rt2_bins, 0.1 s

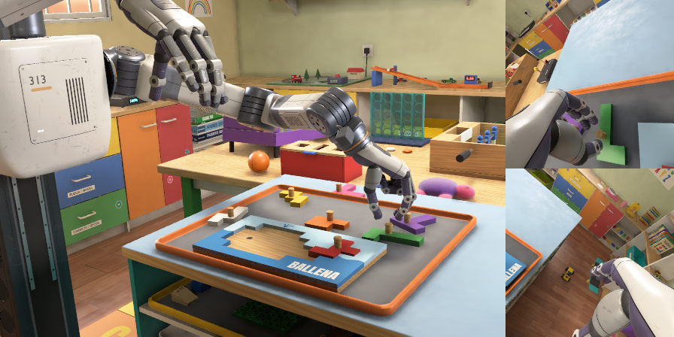R 609 -123 338, 0 0 -100, 100 0 0, 96, tips 15 -12 123, 21 106 124, 4 106 125, -13 107 122, -28 104 102. L 722 279 61, 0 0 -100, -85 -52 0, 22, tips 15 -28 125, 24 -65 126, 7 -65 126, -10 -40 66, -22 -39 60. Camera 1130 -653 431, -59 76 -26, 80 60 -6

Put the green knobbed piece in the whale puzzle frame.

0 128 128 128 128 128 128 0 128 128 128 128 128 128 128 128 128 128 128 128 128 128 128 128 128 124 128 128 128 211 128 125 127 128 130 128 128 130 128 128 128 128 128 128 128
